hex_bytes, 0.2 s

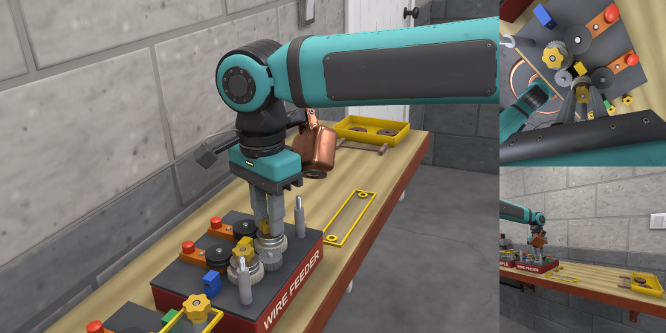R -5 374 601, 0 100 0, -61 0 79, 26. Camera 1350, -4 42 91, 100 9 0

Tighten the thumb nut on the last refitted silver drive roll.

800800800800805CDEFFF
